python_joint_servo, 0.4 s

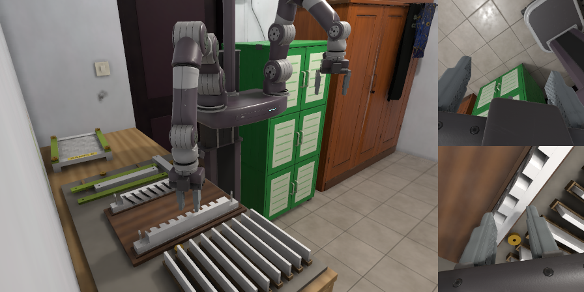R joints 45 39 26 93 0 22 2, 338 -466 107, 0 0 -100, 73 68 0, 38. L joints 5 3 -3 132 0 49 -50, 328 209 354, 0 0 -100, -71 -70 0, 94. Torso joints 848. Base. Camera 948 -782 592, -75 53 -39, 58 81 -2
right.servo_j([0.785, 0.683, 0.454, 1.626, 0.007, 0.379, 0.029])
right.gripper.move(0.038)
left.servo_j([0.083, 0.046, -0.057, 2.298, 0.004, 0.855, -0.876])
left.gripper.move(0.094)
torso.move(0.848)
base.move(0.000, 0.000, 0.000)

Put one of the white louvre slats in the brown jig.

right.servo_j([0.780, 0.660, 0.460, 1.635, -0.010, 0.382, -0.757])
right.gripper.move(0.024)
